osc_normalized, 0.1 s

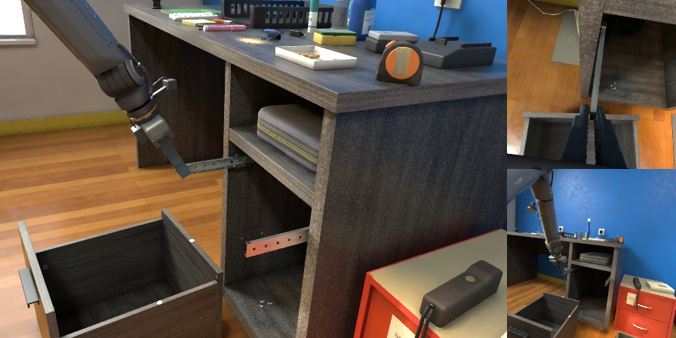R 827 244 473, 48 0 -88, 0 -100 0, 9. Camera 521 -673 927, 44 80 -42, 89 -46 5

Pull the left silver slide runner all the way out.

[-0.007, 0.005, -0.006, 0.000, 0.000, 0.000, 0.29]
